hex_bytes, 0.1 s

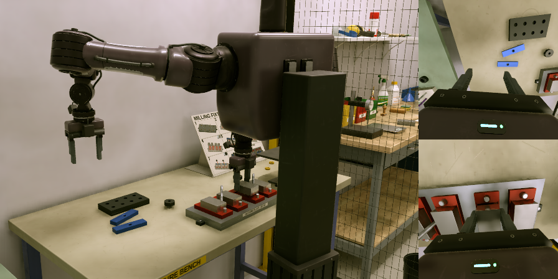R 135 578 1554, 0 100 0, 68 0 73, 50. L -384 397 1297, 0 100 0, 83 0 56, 72. Base. Camera 1500, 0 25 97, 100 -1 0

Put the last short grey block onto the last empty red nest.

7F97FA813800800800A3B800800800800800800591800800800
